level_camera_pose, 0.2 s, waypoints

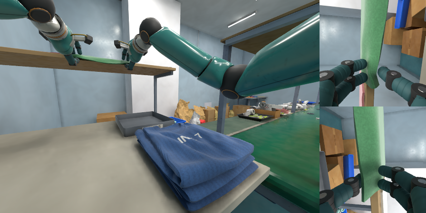R -164 -141 552, -58 17 79, -8 -98 16, 15, tips 0 -17 145, 12 16 146, -12 15 147. L -337 -138 454, -35 17 92, 7 99 -15, 15, tips 0 16 145, 12 -17 146, -12 -15 147. Base. Head -28 9. Camera 235, 0 15 99, 100 0 0
R459465388442517579492402516015t500500500i500500500m500500500 L416465364465517592507599485015t500500500i500500500m500500500 B500500500 E500500

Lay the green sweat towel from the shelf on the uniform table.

R459464388442517579492402516008t500504500i500496500m500495500 L416465364465517592507599485007t500496500i500505500m500505500
